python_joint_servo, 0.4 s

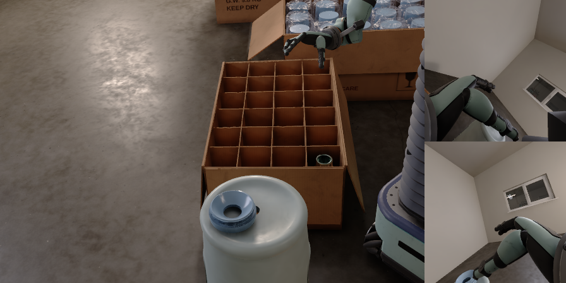R joints -25 35 -17 82 22 63 37, 280 -381 670, 83 48 -27, 55 -71 44, 81, tips 13 -8 104, 18 86 105, 3 86 105. L joints -24 27 -30 99 -18 46 88, 245 112 722, 28 -96 7, -96 -28 -5, 81, tips 13 10 103, 18 -89 104, 3 -89 105. Torso joints 203. Camera 1131 423 1316, -44 -66 -61, -78 62 -11
right.servo_j([-0.440, 0.605, -0.296, 1.429, 0.378, 1.091, 0.644])
right.gripper.move(0.081)
right.move_thumb(0.013, -0.008, 0.104)
right.move_index(0.018, 0.086, 0.105)
right.move_middle(0.003, 0.086, 0.105)
left.servo_j([-0.427, 0.465, -0.522, 1.724, -0.307, 0.803, 1.531])
left.gripper.move(0.081)
left.move_thumb(0.013, 0.010, 0.103)
left.move_index(0.018, -0.089, 0.104)
left.move_middle(0.003, -0.089, 0.105)
torso.move(0.203)

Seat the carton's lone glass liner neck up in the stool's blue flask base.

right.servo_j([-0.492, 0.599, -0.269, 1.461, 0.369, 0.901, 0.485])
right.gripper.move(0.078)
right.move_thumb(0.013, -0.007, 0.104)
right.move_index(0.018, 0.084, 0.105)
right.move_middle(0.003, 0.085, 0.105)
